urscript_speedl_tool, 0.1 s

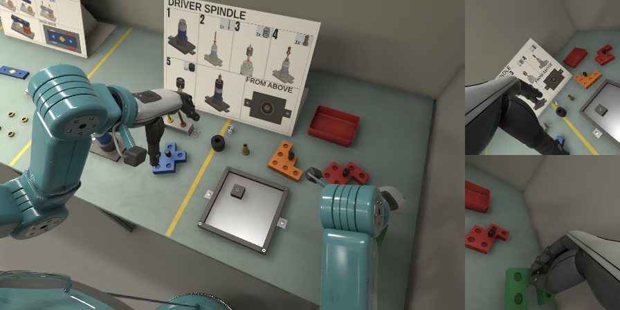R 221 586 190, 0 100 0, 93 0 37, 6, tips 15 35 124, 25 54 126, 7 58 125. L -144 451 308, 0 100 0, -55 0 -84, 96, tips 15 12 123, 21 -106 124, 4 -106 125. Base. Camera 1565, -7 86 50, 100 8 0

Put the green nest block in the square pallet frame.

speedl(in_tool([-0.011, -0.113, -0.059, -0.02, 0.01, 0.03]), a=5) # right
rq_move(255) # right
set_thumb([0.000, 0.000, 0.000]) # right
set_index([0.000, 0.000, 0.000]) # right
set_middle([0.000, 0.000, 0.000]) # right
speedl(in_tool([0.000, 0.000, 0.000, 0.00, 0.00, 0.00]), a=5) # left
rq_move(0) # left
set_thumb([0.000, 0.000, 0.000]) # left
set_index([0.000, 0.000, 0.000]) # left
set_middle([0.000, 0.000, 0.000]) # left
set_base([0.000, 0.000, 0.00])
